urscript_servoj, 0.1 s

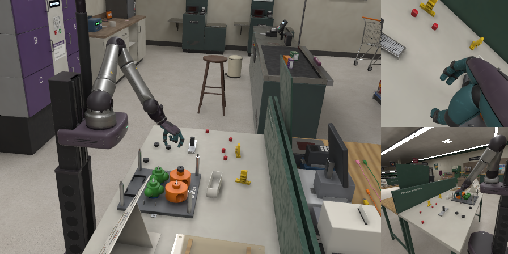R joints -92 55 -51 133 -27 -16 91, 367 199 108, 0 -1 -100, 100 -2 0, 54, tips 15 12 124, 24 81 125, 6 81 126, -10 40 65, -21 39 59. Torso joints 828. Base. Camera 647 -1485 964, -10 91 -40, 99 13 4
servoj([-1.6014, 0.9639, -0.8954, 2.3291, -0.4654, -0.2757, 1.5867])
rq_move(111)
set_thumb([0.015, 0.012, 0.124])
set_index([0.024, 0.081, 0.125])
set_middle([0.006, 0.081, 0.126])
set_ring([-0.010, 0.040, 0.065])
set_little([-0.021, 0.039, 0.059])
set_torso([0.828])
set_base([0.000, 0.000, 0.0000])

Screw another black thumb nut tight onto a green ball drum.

servoj([-1.6880, 1.0565, -0.8908, 2.2923, -0.4946, -0.4871, 1.4671])
set_thumb([0.014, 0.012, 0.125])
set_middle([0.006, 0.082, 0.126])
set_ring([-0.010, 0.040, 0.066])
set_little([-0.021, 0.040, 0.059])
